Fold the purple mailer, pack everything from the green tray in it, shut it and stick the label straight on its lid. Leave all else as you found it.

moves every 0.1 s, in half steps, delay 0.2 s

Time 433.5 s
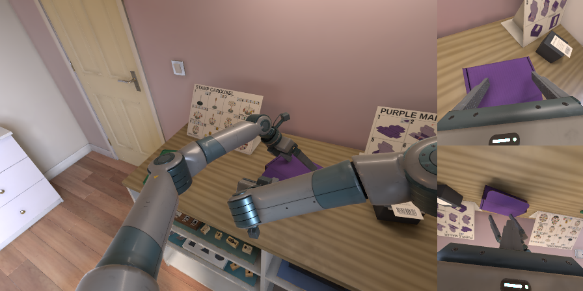C539 R532645378540553575412500548000e578571307 L565665415563577503544466417120e456610359

R531532419500502500500e527508497 L518524495506488539500e576454504
R535536409e527514497 L519528497506486543500
R535538406500504500500 L517528496505486544500
R533536410 L513530499503486546500
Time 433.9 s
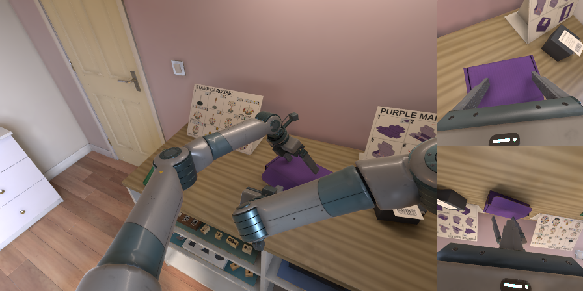C539 R535649370540553575412500548000e580571307 L567666415552585508552476418120e461606360

R524526433 L511532498503484546500
R515514460 L505530497504484543500
L486524483500476531500
L467518467497468518500
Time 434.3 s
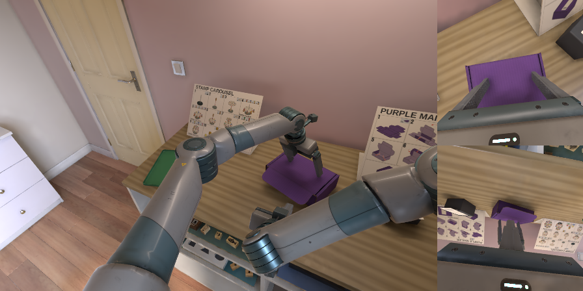C539 R540654358541553574413499549000e584574307 L569670416529595515562493422120e476599359

R500500496 L448512452497460507500
L437512445497458502500e433492517
L435512442498456501500
L438508444498458501500
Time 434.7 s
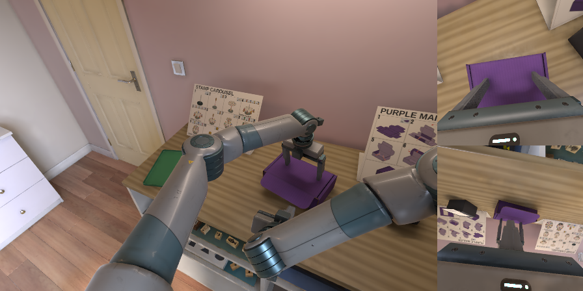C539 R540654357542553574413500549000e584575307 L565671411517597519574500433121e480597358

L454492458498468501500
L473472477
L491458494
L502448503
